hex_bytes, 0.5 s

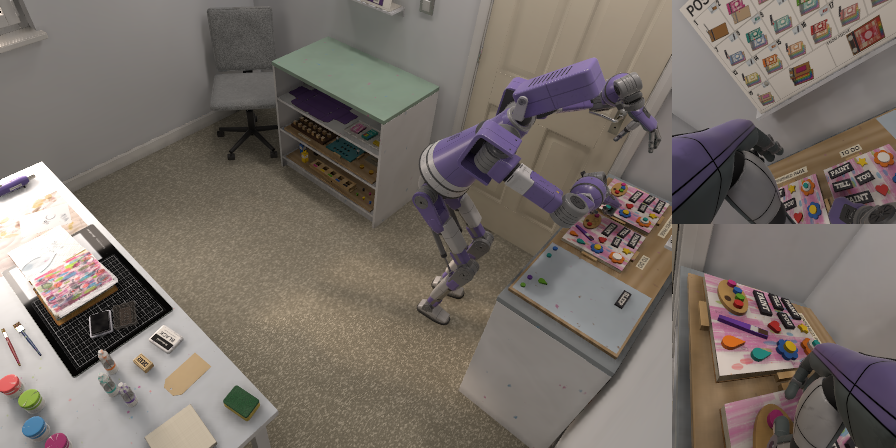R 1097 1388 1405, 0 100 0, 100 0 1, 13, tips 18 28 107, 17 66 108, 6 44 69, -10 41 61. L 1085 1041 1419, 0 100 0, -84 0 54, 96, tips 15 12 123, 21 -106 124, 4 -106 125, -13 -107 122. Base. Camera 1440, 1 72 70, 100 -1 0

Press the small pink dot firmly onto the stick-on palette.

7FC8238A2800800800E168008008008008008008007EA8298017F481E800800800800800800000800800800800800800800800800800800800800800800
